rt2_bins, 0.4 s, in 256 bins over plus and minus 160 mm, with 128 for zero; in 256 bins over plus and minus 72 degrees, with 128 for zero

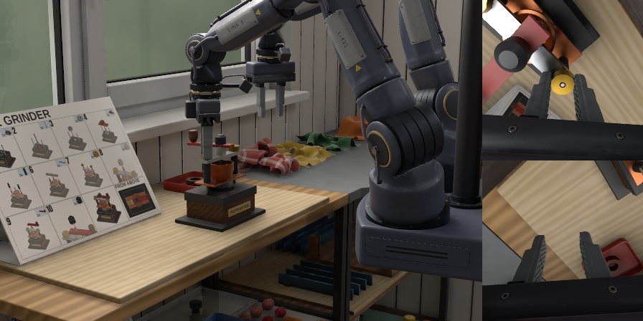R 454 -138 234, 0 0 -100, 67 74 0, 36. L 511 99 176, 1 0 -100, -53 85 0, 24. Base. Camera -208 1578 520, 39 -90 -22, -92 -40 0

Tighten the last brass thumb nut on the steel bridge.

0 128 128 128 128 128 128 171 128 129 128 128 128 42 254 128 128 128
